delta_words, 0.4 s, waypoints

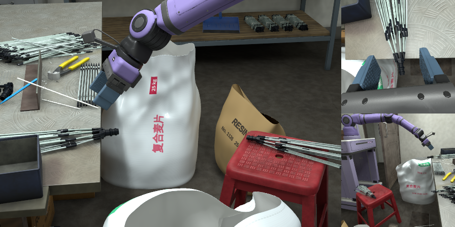R -162 487 1046, -62 77 -15, -24 0 97, 69. Camera 1299, 0 46 89, 100 0 0

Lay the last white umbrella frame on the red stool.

R right 7 down 17 close 23
